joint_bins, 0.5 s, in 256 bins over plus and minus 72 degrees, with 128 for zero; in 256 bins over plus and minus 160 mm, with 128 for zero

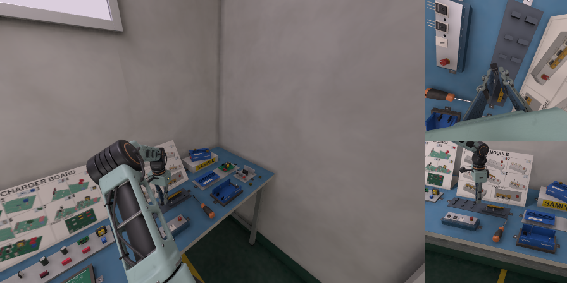R joints 16 54 -35 77 34 59 19, 514 -357 929, 2 0 -100, 97 24 1, 15. Torso joints 400. Base. Camera -34 55 1569, 46 -78 -42, -86 -50 0

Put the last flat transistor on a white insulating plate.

107 116 105 165 143 120 200 0 128 128 128 128
